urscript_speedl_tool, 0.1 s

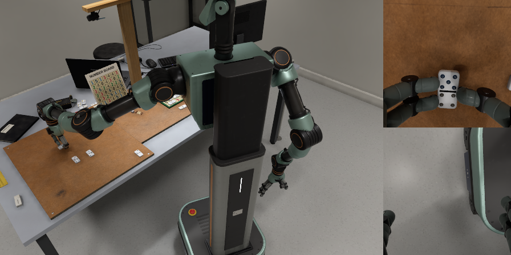R 410 1346 1058, 0 100 0, -97 0 -23, 126, tips 0 -75 146, 12 74 147, -12 74 147. L -666 1015 1096, -1 100 0, 71 0 -70, 18, tips 0 19 129, 12 -16 131, -12 -16 131. Base. Camera 1793, -2 64 77, 100 3 0

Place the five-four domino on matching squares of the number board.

speedl(in_tool([0.000, 0.000, 0.000, 0.00, 0.00, 0.00]), a=5) # right
rq_move(0) # right
set_thumb([0.000, 0.000, 0.000]) # right
set_index([0.000, 0.000, 0.000]) # right
set_middle([0.000, 0.000, 0.000]) # right
speedl(in_tool([0.216, 0.026, -0.030, -0.02, 0.03, -0.39]), a=5) # left
rq_move(249) # left
set_thumb([0.000, 0.000, 0.000]) # left
set_index([0.000, 0.000, 0.000]) # left
set_middle([0.000, 0.000, 0.000]) # left
set_base([0.000, 0.000, 0.00])
